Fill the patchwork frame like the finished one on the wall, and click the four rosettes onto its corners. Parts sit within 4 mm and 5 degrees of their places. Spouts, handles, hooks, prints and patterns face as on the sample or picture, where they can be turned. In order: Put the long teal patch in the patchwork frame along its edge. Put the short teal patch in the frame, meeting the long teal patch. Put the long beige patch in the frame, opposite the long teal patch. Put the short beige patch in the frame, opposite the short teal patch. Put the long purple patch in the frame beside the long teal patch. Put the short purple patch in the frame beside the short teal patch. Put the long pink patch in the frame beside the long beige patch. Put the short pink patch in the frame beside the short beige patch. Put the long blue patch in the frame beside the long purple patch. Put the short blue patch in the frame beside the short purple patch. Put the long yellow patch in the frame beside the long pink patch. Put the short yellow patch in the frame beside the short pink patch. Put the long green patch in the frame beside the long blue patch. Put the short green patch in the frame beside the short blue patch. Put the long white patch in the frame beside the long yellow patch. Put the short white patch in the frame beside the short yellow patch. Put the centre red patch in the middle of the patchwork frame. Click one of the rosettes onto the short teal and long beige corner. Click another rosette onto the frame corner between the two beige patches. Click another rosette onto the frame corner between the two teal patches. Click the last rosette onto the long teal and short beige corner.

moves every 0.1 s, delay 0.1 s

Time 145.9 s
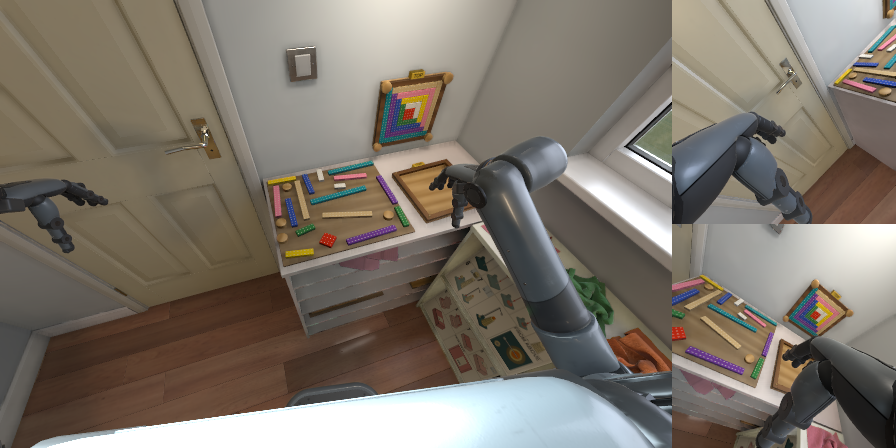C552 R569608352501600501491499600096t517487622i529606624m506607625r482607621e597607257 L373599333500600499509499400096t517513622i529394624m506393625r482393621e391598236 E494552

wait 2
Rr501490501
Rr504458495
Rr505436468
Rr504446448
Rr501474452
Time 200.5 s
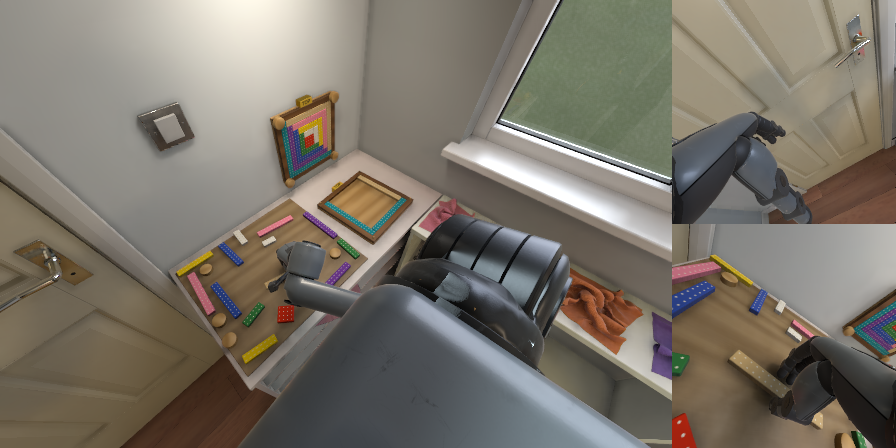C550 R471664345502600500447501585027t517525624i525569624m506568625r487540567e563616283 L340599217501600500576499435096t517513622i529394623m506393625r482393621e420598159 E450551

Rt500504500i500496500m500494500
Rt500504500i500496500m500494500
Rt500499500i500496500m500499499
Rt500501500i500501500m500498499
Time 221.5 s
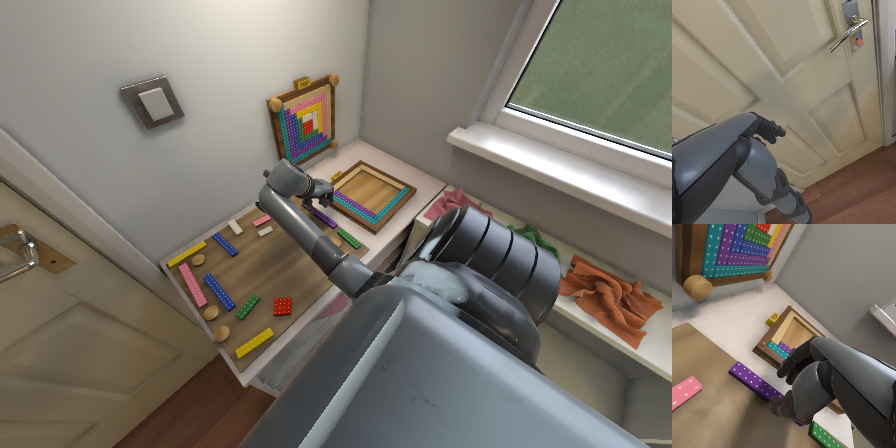C550 R490644390501600500568500574029t517524624i526570624m506570625r487540566e524618301 L339599217501600500576499435096t517513622i529394623m506393625r482393621e420598159 E450551

R500501500
hold
hold
hold
R500506501500501500500
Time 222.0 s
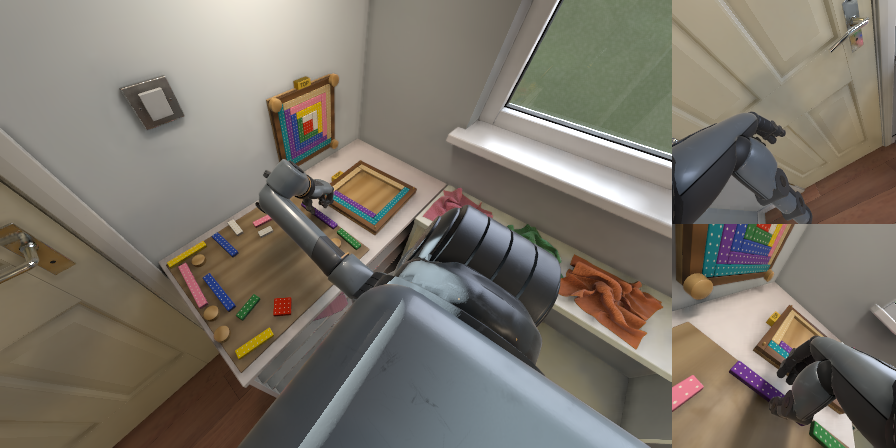C550 R490644390500600500568500574029t517524624i526570624m506570625r487540566e524618301 L339599217501600500576499435096t517513622i529394623m506393625r482393621e420598159 E450551

R500512502
R500514501e504500501
R500513500e508500503
R501510500e508500504
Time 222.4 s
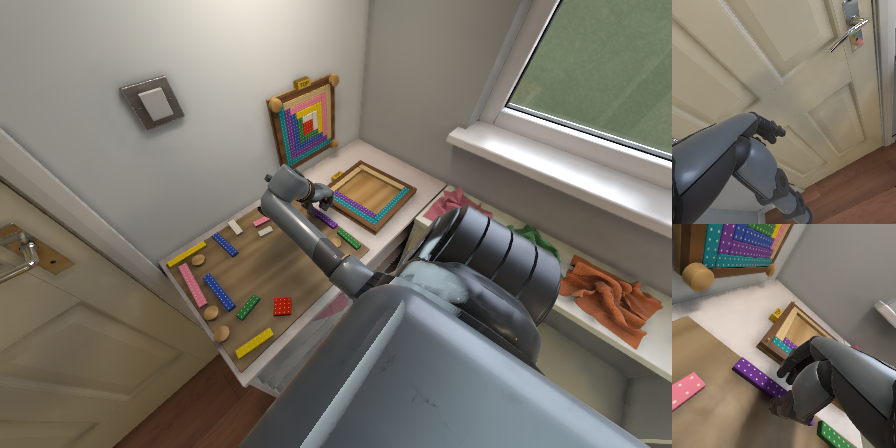C550 R490649391501600500568500573029t517524624i526570624m506570625r487540566e525618301 L339599217501600500576499435096t517513622i529394623m506393625r482393621e420598159 E450551

R501506500t500503500i500498500m500497500e507500504
R500503500t500506500i500496500m500495500e506499504
R500502500e505499504
Rt500505500i500496500m500495500e503499503
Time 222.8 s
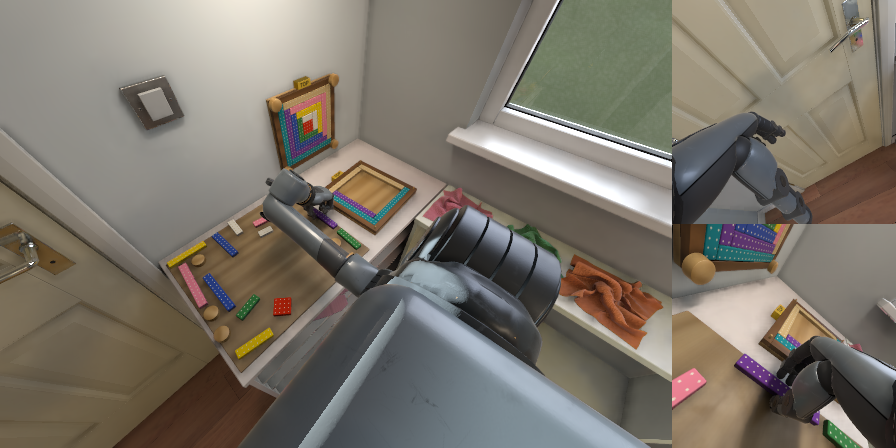C550 R490651391501600500568500573021t517529624i525567624m506566625r487540566e528618303 L339599217501600500576499435096t517513622i529394623m506393625r482393621e420598159 E450551

Rt500504500i500496500m500495500
Rt500499500i500496500m500499500
Rt500504499i500499500m500499499
Rt500508497i500498499m500497498r500500498
Rt501513497i500497499m500496498r500500497
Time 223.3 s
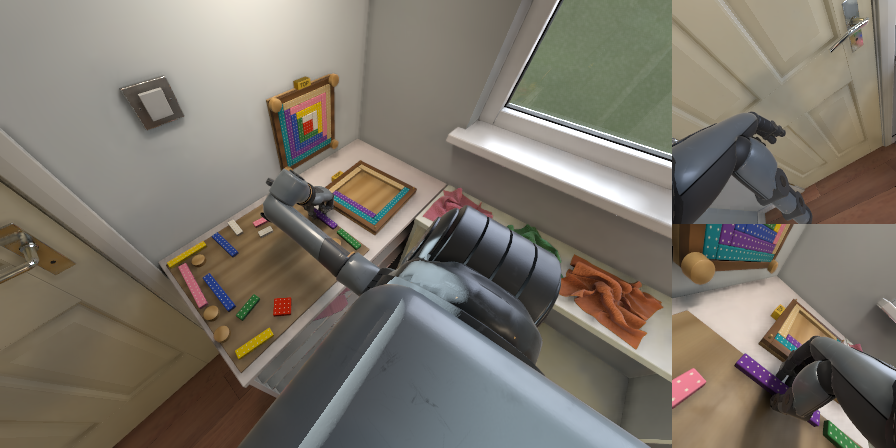C550 R490651391501600500568500573019t517529624i525565625m506564625r487540566e528618303 L339599217501600500576499435096t517513622i529394623m506393625r482393621e420598159 E450551

R500499500t501511497m500495498
R500491500i500495498r500500497
R501482500500499500500r500500497
R503478501500494500500
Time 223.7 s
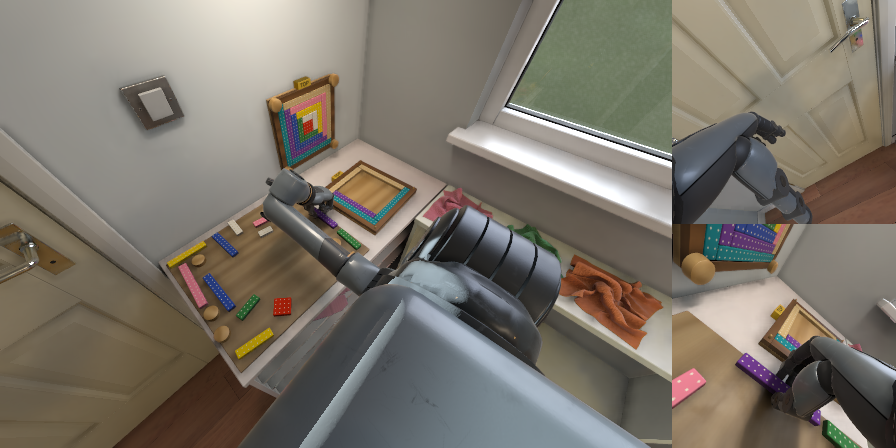C550 R490650391500600500568500573017t517531623i525565625m506564624r487540563e528618303 L339599217501600500576499435096t517513622i529394623m506393625r482393621e420598159 E450551

R506479502499489500500i500495499r500500497
R513483504499485500500
R518487506500483500500
R521492507500482500500r500501498
